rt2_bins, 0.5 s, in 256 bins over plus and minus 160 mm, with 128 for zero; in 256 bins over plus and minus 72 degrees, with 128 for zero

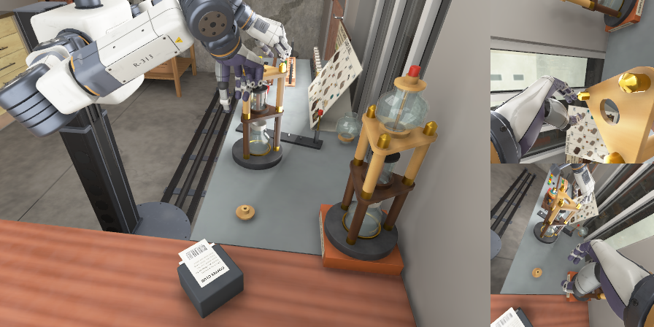R 545 -350 425, 0 0 -100, 34 94 0, 45, tips 15 16 124, 24 77 126, 6 77 125, -10 40 66, -21 39 59. L 615 58 390, 35 54 -76, -86 50 -4, 33, tips 15 -23 125, 22 -70 125, 7 -71 125, -10 -41 65, -21 -39 59. Base. Camera 648 -932 710, -11 78 -61, 99 14 0

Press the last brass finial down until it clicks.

0 128 128 128 128 128 128 133 128 128 128 128 128 128 128 128 128 128 128 128 128 128 128 127 154 163 128 128 128 165 128 128 128 125 132 127 128 128 128 128 128 128 128 128 128 128 128 128
